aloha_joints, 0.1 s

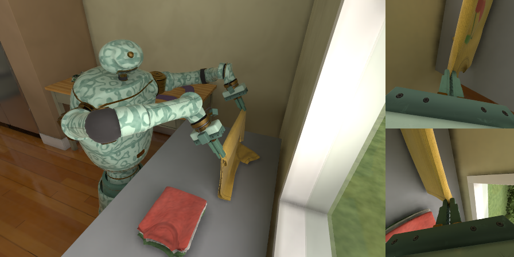R joints 130 22 -105 102 -127 84 -35, 603 -54 217, 58 5 -82, 81 7 58, 4. L joints 92 64 -57 115 106 -113 -4, 567 335 216, 52 4 -85, -85 -7 -52, 4. Torso joints 206. Base. Camera 800 -646 710, -40 75 -53, 88 47 0
[1.601, 1.120, -0.989, 2.012, 1.856, -1.974, -0.064, 0.03, 2.266, 0.391, -1.841, 1.788, -2.222, 1.461, -0.610, 0.04, 0.206, 0.000, 0.000, 0.000]

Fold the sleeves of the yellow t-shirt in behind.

[1.574, 1.150, -1.004, 2.057, 1.872, -1.967, -0.041, 0.00, 2.253, 0.401, -1.856, 1.856, -2.250, 1.470, -0.557, 0.03, 0.206, 0.000, 0.000, 0.000]
